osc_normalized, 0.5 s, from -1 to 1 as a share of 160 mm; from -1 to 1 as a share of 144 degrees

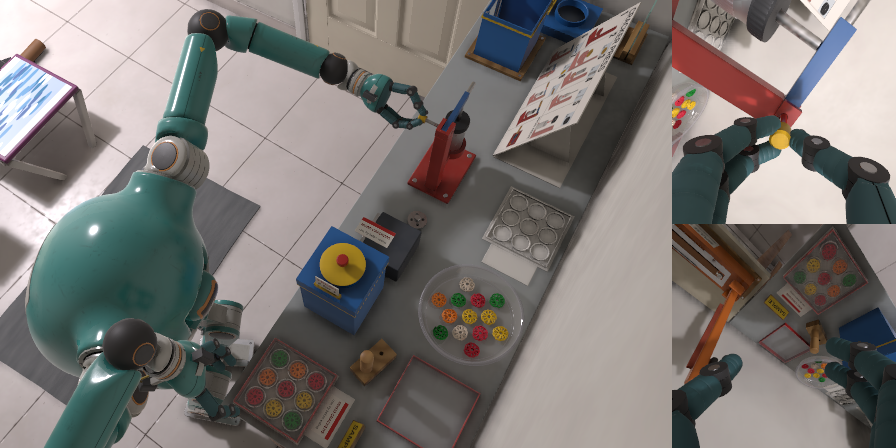R 298 -228 384, 43 -1 -90, -39 90 -19, 70, tips 0 -44 146, 12 43 146, -12 43 146. L 585 447 261, 90 -44 -6, 27 43 86, 5, tips 0 12 144, 12 -11 146, -12 -9 146. Base. Camera 530 -414 1440, -8 43 -90, 99 13 -2

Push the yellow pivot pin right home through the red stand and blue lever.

[0.000, 0.000, 0.000, 0.000, 0.000, 0.000, -0.12, 0.000, 0.000, 0.000, 0.000, 0.000, 0.000, 0.000, 0.000, 0.000, 0.070, -0.028, -0.006, 0.000, 0.000, 0.000, 1.00, 0.000, 0.000, 0.000, 0.000, 0.000, 0.000, 0.000, 0.000, 0.000, 0.000, 0.000, 0.000]
